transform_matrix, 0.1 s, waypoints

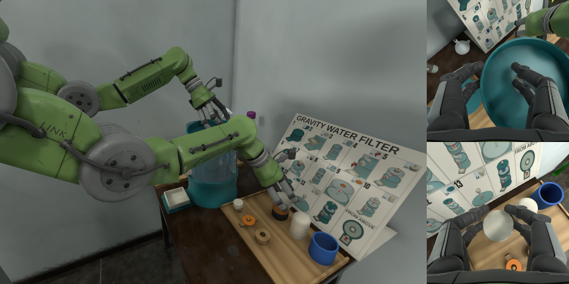R 620 -268 86, 45 -42 -79, -68 -73 0, 25, tips 18 -22 144, 18 19 143, -18 34 147, -18 -34 147. L 589 -3 244, 34 -50 -80, -85 -52 -3, 45, tips 18 30 147, 18 -31 147, -18 -34 147, -18 36 147. Base. Camera 160 -473 471, 58 70 -42, 77 -64 1
right matrix: 0.573 -0.684 0.450 0.620 -0.542 -0.729 -0.418 -0.268 0.614 -0.004 -0.789 0.086; gripper: 0.025; thumb: 0.018 -0.022 0.144; index: 0.018 0.019 0.143; middle: -0.018 0.034 0.147; ring: -0.018 -0.034 0.147
left matrix: 0.401 -0.852 0.335 0.589 -0.692 -0.522 -0.498 -0.003 0.600 -0.033 -0.800 0.244; gripper: 0.045; thumb: 0.018 0.030 0.147; index: 0.018 -0.031 0.147; middle: -0.018 -0.034 0.147; ring: -0.018 0.036 0.147
base: 0.000 0.000 0.000

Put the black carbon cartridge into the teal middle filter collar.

right matrix: 0.574 -0.690 0.441 0.620 -0.550 -0.724 -0.417 -0.268 0.607 -0.003 -0.795 0.087; gripper: 0.048; thumb: 0.018 -0.032 0.146; index: 0.018 0.033 0.146; middle: -0.018 0.032 0.147; ring: -0.018 -0.032 0.147
left matrix: 0.402 -0.853 0.334 0.586 -0.692 -0.522 -0.499 -0.004 0.600 -0.030 -0.800 0.241; gripper: 0.031; index: 0.018 -0.026 0.146; middle: -0.018 0.006 0.132; ring: -0.018 -0.006 0.132
